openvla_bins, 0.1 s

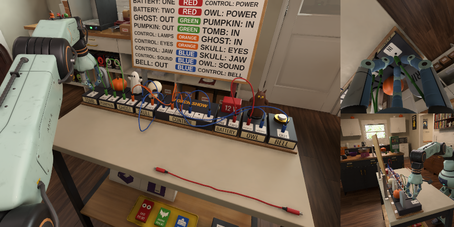R -359 -135 895, 1 72 70, 11 -69 71, 20, tips 0 -18 146, 16 9 147, -16 9 147. Base. Camera 491, 0 -83 -56

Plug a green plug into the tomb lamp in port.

128 129 129 128 128 128 20 128 130 127 124 126 126 131 126 127 128 128 128
